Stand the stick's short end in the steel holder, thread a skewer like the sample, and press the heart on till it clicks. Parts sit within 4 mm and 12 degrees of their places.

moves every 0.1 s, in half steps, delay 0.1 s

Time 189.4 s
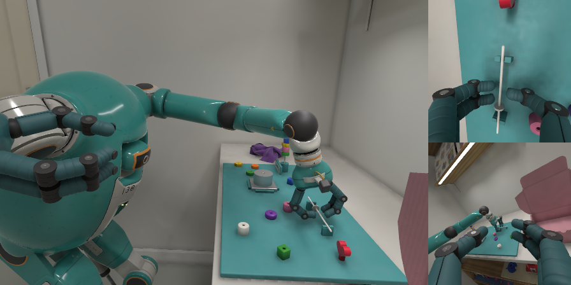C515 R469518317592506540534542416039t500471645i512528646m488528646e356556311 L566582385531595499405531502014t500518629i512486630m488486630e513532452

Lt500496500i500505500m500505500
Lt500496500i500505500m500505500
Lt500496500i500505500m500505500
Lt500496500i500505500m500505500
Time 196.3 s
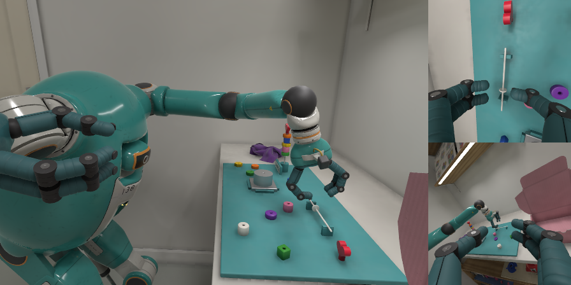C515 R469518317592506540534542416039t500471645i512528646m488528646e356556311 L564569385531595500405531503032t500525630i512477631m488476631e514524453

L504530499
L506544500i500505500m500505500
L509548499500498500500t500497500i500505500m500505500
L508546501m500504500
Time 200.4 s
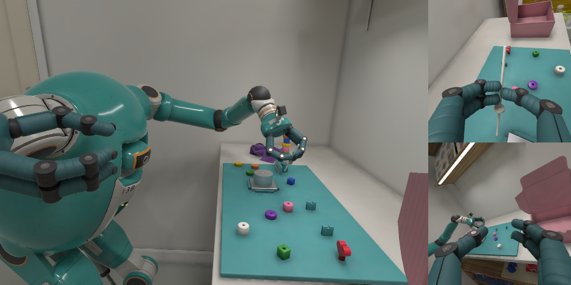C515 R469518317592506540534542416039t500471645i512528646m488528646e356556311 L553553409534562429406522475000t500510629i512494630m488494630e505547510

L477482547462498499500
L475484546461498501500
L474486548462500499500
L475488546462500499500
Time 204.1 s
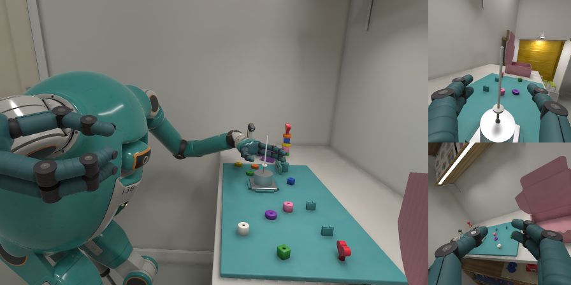C515 R469518317592506540534542416039t500471645i512528646m488528646e356556311 L540561433536500407407497464107t500565649i512441651m488440650e460585525

Lt500506498i500489497m500490498
hold
L499500504t500493499i500508499m500507499
L496498511t500488500i500511500m500511500
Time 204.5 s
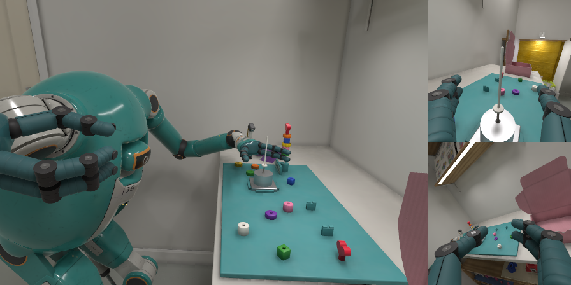C515 R469518317592506540534542416039t500471645i512528646m488528646e356556311 L540561433536500407407497464126t500575646i512427647m488427647e460585525

L491496524t500489499i500510499m500510499
L485496537t500491499i500510499m500509499
L481494548t500493500i500511500m500510500
L478492556t500494500i500512500m500511500
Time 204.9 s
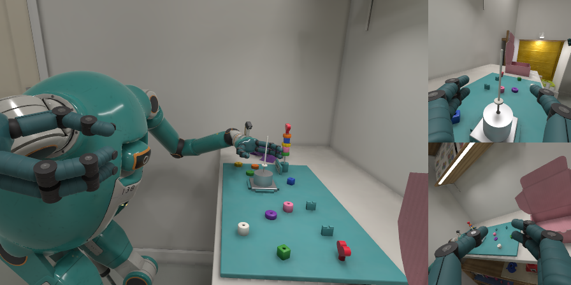C515 R469518317592506540534542416039t500471645i512528646m488528646e356556311 L538560439536500407407497464101t500560645i512442647m488442647e456584528

L479488552506500500500t500494500i500512500m500512500
L483484541519498500500t500493500i500512500m500511500
L487484531525498501500t500493500i500512500m500511500
L487490529527498501500t500492500i500512500m500512500
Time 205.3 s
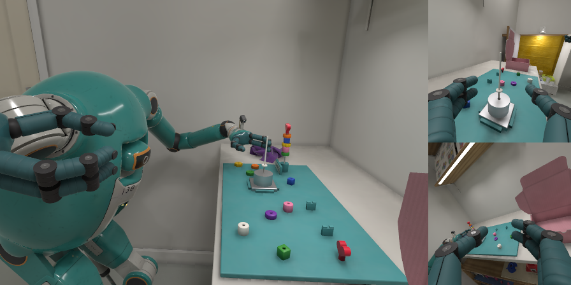C515 R469518317592506540534542416039t500471645i512528646m488528646e356556311 L534558449537508407407500463079t500552646i512457647m488455647e450579535

L489500532529498502500t500491500i500512500m500512500
L489506532529500502500t500491500i500506500m500512500
L489512530527500501500t500491500i500505500m500505500
L490516528527498501500t500489500i500504500m500504500
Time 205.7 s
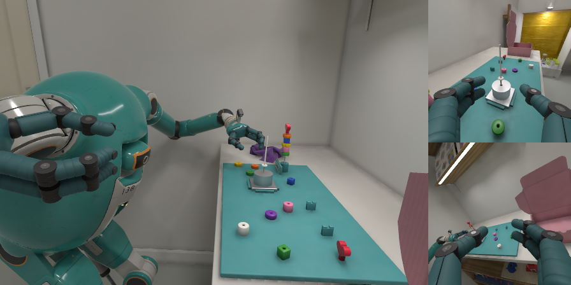C515 R469518317592506540534542416039t500471645i512528646m488528646e356556311 L531558456537528412407507463057t500542646i512468647m488469647e449566544

L491522524529498502500t500488500
L491526520529498502500t500498499i500503499m500505499
L495528515529498502500t500497500i500501500m500501500
L497532509527498501500t500497500i500502500m500502500
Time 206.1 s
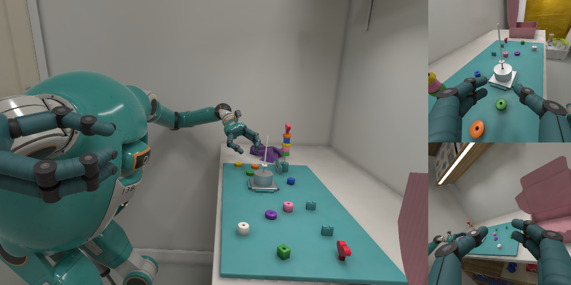C515 R469518317592506540534542416039t500471645i512528646m488528646e356556311 L530564462538546420408514464044t500533645i512472646m488472647e448556550

L499530502525498501500t500492499i500504499m500504499
L501526498523500500500t500499500i500501500m500501500
L503520497519500500500t500500501i500499500m500498500
L501514496512498502500t500501501
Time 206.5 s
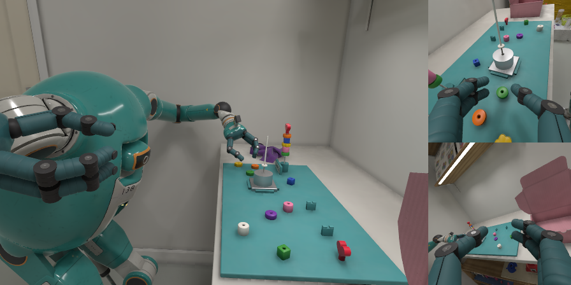C515 R469518317592506540534542416039t500471645i512528646m488528646e356556311 L530570462539560430408520466037t500528645i512474646m488474646e451547552

L501508496m500498500
L501502498503500499500
L500500500
hold
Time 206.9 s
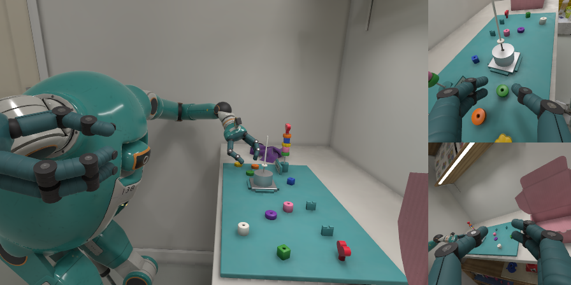C515 R469518317592506540534542416039t500471645i512528646m488528646e356556311 L530572462539563433408521466040t500529646i512473646m488472646e453545552

hold
L501510496
L503522492
L506532489
L507540486t500499499
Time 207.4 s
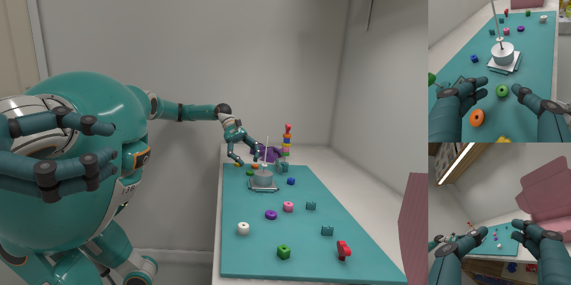C515 R469518317592506540534542416039t500471645i512528646m488528646e356556311 L530574461539563433408522467040t500529646i512473646m488472646e453546551

L505538487t500495499i500502500m500503500
L503530491i500503500
L504516495t500495500i500504500m500505500
L501508498t500496500i500504500m500505500
